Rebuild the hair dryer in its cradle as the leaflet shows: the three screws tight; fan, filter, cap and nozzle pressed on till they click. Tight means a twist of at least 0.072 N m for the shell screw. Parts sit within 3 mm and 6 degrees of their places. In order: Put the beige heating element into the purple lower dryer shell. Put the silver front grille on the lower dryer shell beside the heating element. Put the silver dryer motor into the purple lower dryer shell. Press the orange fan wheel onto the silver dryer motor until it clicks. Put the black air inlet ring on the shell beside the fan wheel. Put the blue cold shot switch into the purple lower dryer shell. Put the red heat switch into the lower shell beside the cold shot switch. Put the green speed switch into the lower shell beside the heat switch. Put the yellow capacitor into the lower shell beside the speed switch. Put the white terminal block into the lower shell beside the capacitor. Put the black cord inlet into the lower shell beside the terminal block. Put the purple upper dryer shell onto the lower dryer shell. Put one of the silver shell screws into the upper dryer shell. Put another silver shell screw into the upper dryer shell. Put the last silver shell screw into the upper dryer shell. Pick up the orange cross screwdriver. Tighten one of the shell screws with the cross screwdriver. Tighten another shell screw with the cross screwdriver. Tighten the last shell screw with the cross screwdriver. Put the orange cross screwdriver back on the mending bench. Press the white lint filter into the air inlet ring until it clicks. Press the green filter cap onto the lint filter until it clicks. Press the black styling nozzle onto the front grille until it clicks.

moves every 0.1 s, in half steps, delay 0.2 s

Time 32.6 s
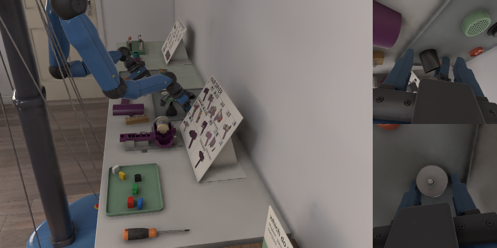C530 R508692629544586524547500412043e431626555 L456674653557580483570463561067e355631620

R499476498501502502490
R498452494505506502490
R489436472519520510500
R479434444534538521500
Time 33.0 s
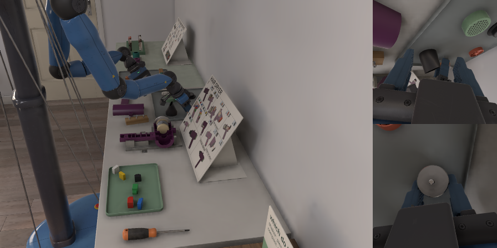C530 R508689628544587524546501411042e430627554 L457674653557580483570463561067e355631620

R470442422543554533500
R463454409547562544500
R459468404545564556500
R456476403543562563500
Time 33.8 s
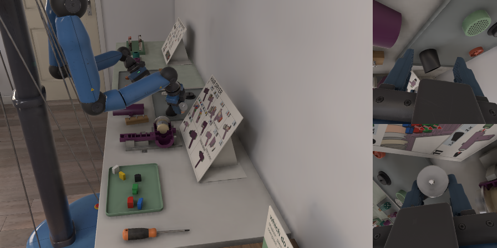C530 R493671594513585551454551427042e412633530 L457674653557580483570463561067e355631620

R458482402543542567500
R459484404541542572500
R464496413532536573500
R469512426524528568500
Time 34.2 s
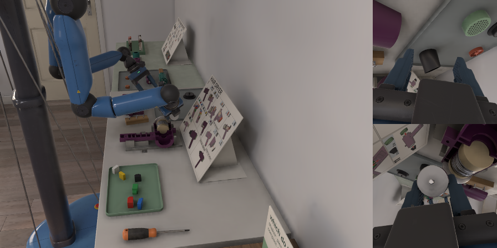C530 R484666573496566575413534465042e406633529 L456674653557580483570463561067e355631620

R481530456512516543500
R494538485504506516500
R497526499
R498508501
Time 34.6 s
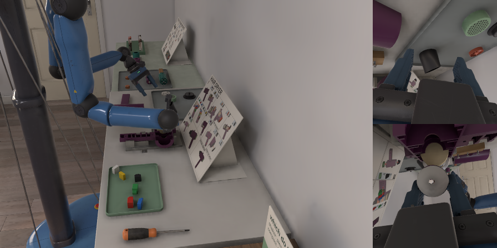C530 R479670560487550585401500485042e409633528 L457674653557580483570463561067e355631620

hold
hold
hold
R498504505500502500500
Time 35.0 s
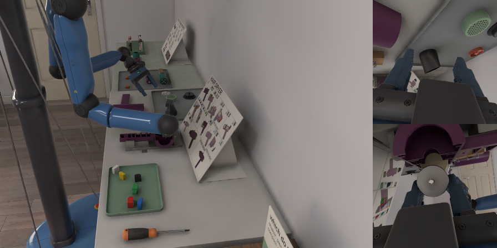C530 R478673560487550585401500485042e409633528 L456674653557580483570463561067e355631620

R494508511500504500500
R494510517
R495510521
R498510516
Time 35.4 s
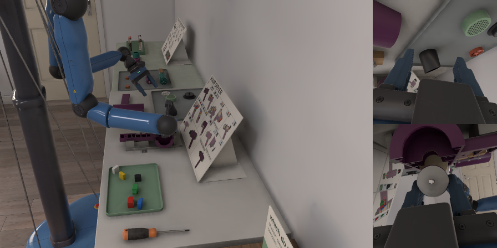C530 R478674562488550586401500487042e407633529 L457674653557580483570463561067e355631620

R498508507
R501506502
R502506499
R499506498
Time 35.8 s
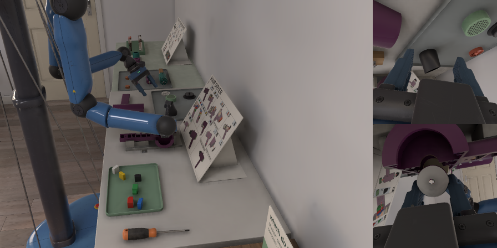C530 R477677565488550586401500487042e407633529 L456674653557580483570463561067e355631620

R499504498
R499504498
R501506497
R501506497
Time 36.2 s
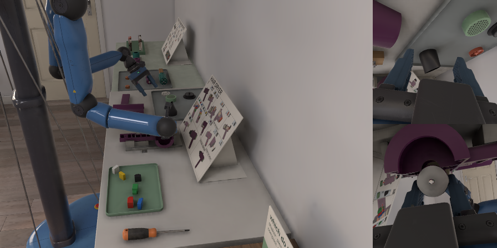C530 R477678564488550586401500487042e407633529 L456674653557580483570463561067e355631620

R500506500
R500506500
R500506500
R500506500
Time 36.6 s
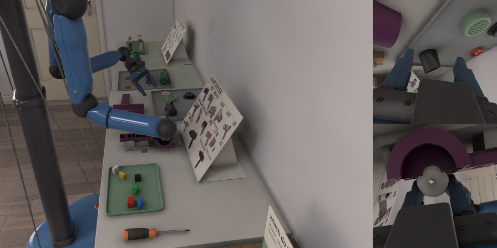C530 R477680564488550586401500487042e408633529 L457674653557580483570463561067e355631620

R498506501
R498506501
R500506500
hold
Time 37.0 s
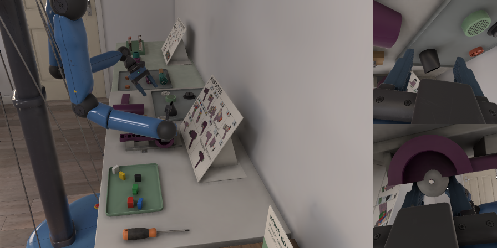C530 R477681564488550586401500487042e408633529 L456674653557580483570463561067e355631620

hold
hold
hold
hold
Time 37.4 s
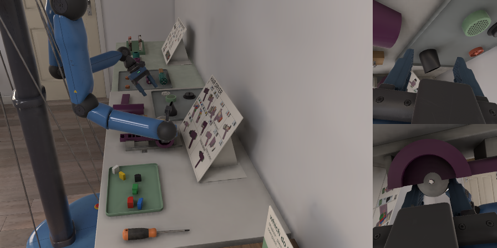C530 R478682564488550586401500487042e408633529 L456674653557580483570463561067e355631620

hold
hold
hold
hold
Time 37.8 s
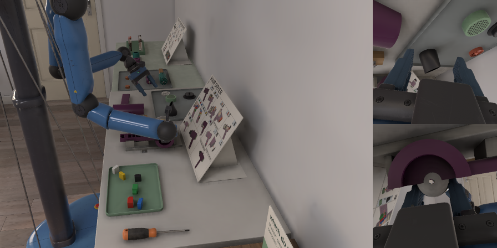C530 R478682564488550586401500487042e408633529 L456674653557580483570463561067e355631620

hold
hold
hold
hold
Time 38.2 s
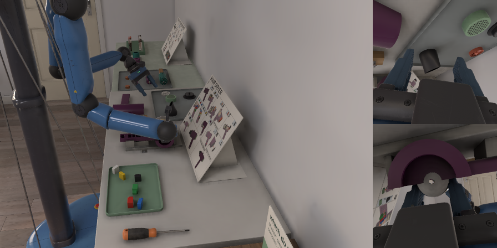C530 R478682564488550586401500487042e408633529 L456674653557580483570463561067e355631620

hold
hold
hold
hold
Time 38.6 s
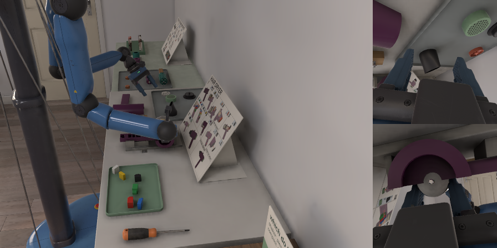C530 R478682564488550586401500487042e408633529 L456674653557580483570463561067e355631620

hold
hold
hold
hold
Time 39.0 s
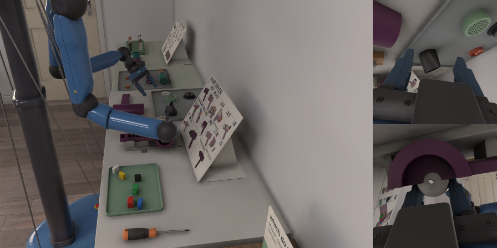C530 R478682564488550586401500487042e408633529 L456674653557580483570463561067e355631620

hold
hold
hold
hold
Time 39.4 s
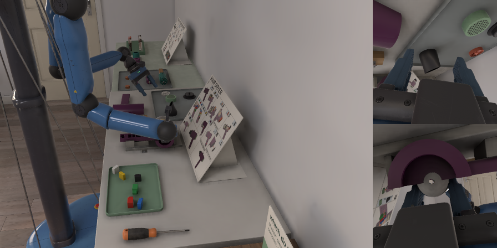C530 R478682564488550586401500487042e408633529 L456674653557580483570463561067e355631620

hold
hold
hold
hold
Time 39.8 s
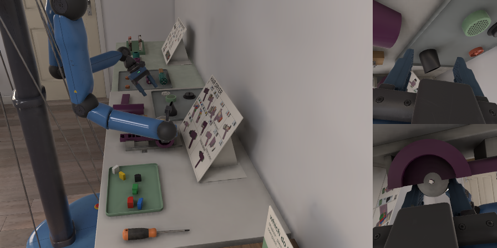C530 R478682564488550586401500487042e408633529 L456674653557580483570463561067e355631620

hold
hold
hold
hold
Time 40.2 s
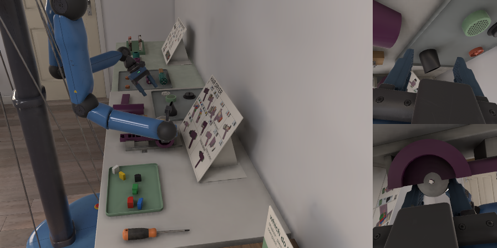C530 R478682564488550586401500487042e408633529 L456674653557580483570463561067e355631620

hold
hold
hold
hold
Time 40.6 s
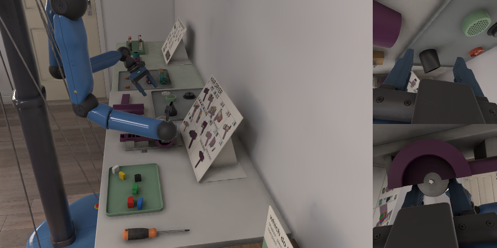C530 R478682564488550586401500487042e408633529 L456674653557580483570463561067e355631620

hold
hold
hold
hold
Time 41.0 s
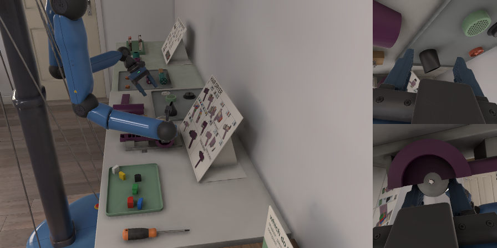C530 R478682564488550586401500487042e408633529 L456674653557580483570463561067e355631620

hold
hold
hold
hold
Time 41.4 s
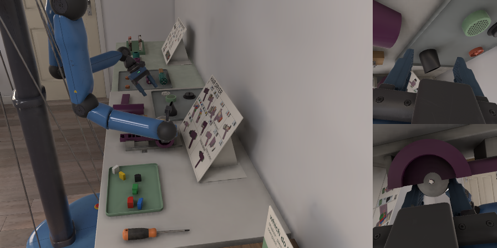C530 R478682564488550586401500487042e408633529 L456674653557580483570463561067e355631620

hold
hold
hold
hold
hold
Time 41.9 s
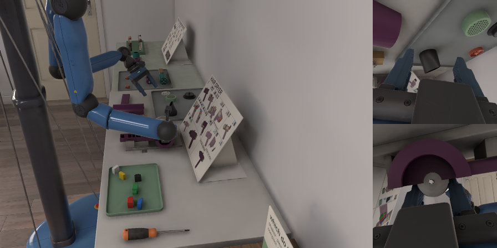C530 R478682564488550586401500487042e408633529 L456674653557580483570463561067e355631620

hold
hold
hold
hold
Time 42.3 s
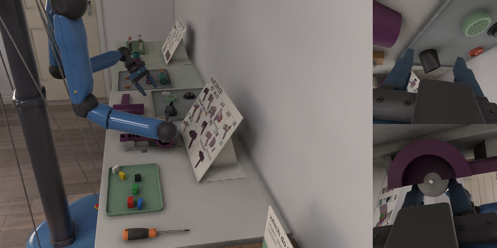C530 R478682564488550586401500487042e408633529 L456674653557580483570463561067e355631620

hold
hold
hold
hold
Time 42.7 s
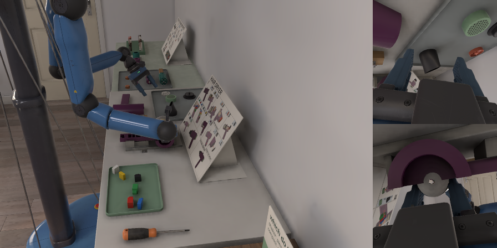C530 R478682564488550586401500487042e408633529 L456674653557580483570463561067e355631620

hold
hold
hold
hold
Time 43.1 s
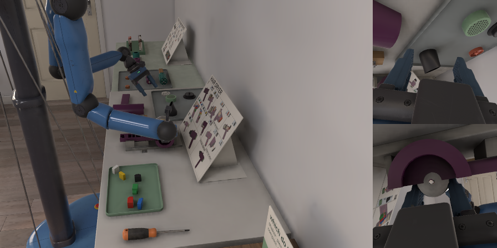C530 R478682564488550586401500487042e408633529 L456674653557580483570463561067e355631620

hold
hold
hold
hold
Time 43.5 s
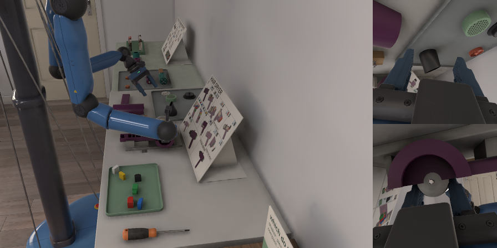C530 R478682564488550586401500487042e408633529 L456674653557580483570463561067e355631620

hold
hold
hold
hold
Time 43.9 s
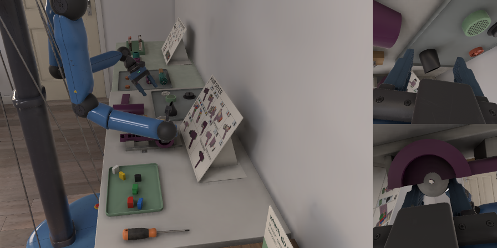C530 R478682564488550586401500487042e408633529 L456674653557580483570463561067e355631620

hold
hold
hold
hold
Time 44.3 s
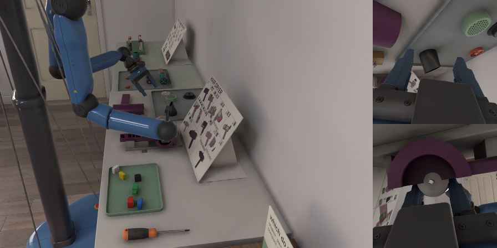C530 R478682564488550586401500487042e408633529 L456674653557580483570463561067e355631620

hold
hold
hold
R498500501500500500514
